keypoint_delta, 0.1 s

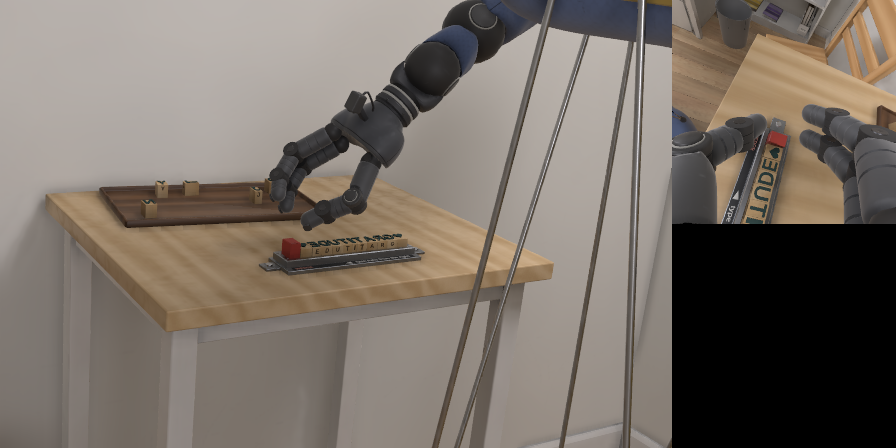R -14 382 1328, -63 70 -34, -66 -25 71, 36, tips 0 -30 177, 15 28 178, -15 29 179. Base. Camera 1273, 3 29 96, 100 -9 0

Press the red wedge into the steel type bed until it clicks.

R522452491503502497497500503t500500500i500500500m500501500 B500500500
